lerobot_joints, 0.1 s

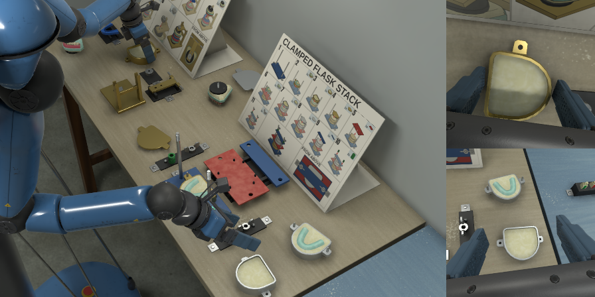R joints 21 -24 124 9 -53 145, 434 -321 987, 73 -14 -67, 7 -96 28, 94. L joints 47 29 50 9 -70 136, 479 591 849, 21 2 -98, 8 -100 0, 94. Torso joints 801. Base. Camera 61 -1141 2174, 26 65 -71, 92 -38 -1
{"right_j1.pos": 21.2, "right_j2.pos": -24.1, "right_j3.pos": 124.1, "right_j4.pos": 9.4, "right_j5.pos": -53.1, "right_j6.pos": 145.2, "right_grip.pos": 100, "left_j1.pos": 46.5, "left_j2.pos": 28.8, "left_j3.pos": 50.1, "left_j4.pos": 8.5, "left_j5.pos": -70.1, "left_j6.pos": 135.9, "left_grip.pos": 100, "t1.pos": 800.8, "forward.pos": 0.0, "left.pos": 0.0, "turn_left.pos": 0.0}

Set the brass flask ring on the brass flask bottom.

{"right_j1.pos": 21.1, "right_j2.pos": -24.1, "right_j3.pos": 124.1, "right_j4.pos": 9.4, "right_j5.pos": -53.1, "right_j6.pos": 145.3, "right_grip.pos": 100, "left_j1.pos": 46.5, "left_j2.pos": 29.0, "left_j3.pos": 49.1, "left_j4.pos": 8.6, "left_j5.pos": -69.2, "left_j6.pos": 135.8, "left_grip.pos": 100, "t1.pos": 800.8, "forward.pos": 0.1, "left.pos": 0.1, "turn_left.pos": 0.0}
